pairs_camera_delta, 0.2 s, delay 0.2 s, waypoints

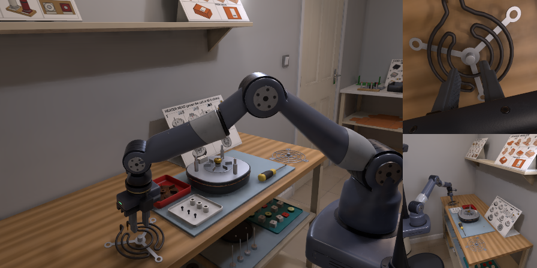R -175 258 817, -8 90 43, 71 -26 66, 28. Base. Camera 571, -5 -95 -31

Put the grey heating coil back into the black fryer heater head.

position x=-3 y=+27 z=+14 rotation rx=-0.1 ry=-0.2 rz=+0.1 | base forward=+0 left=+0 turn_left=+0.0
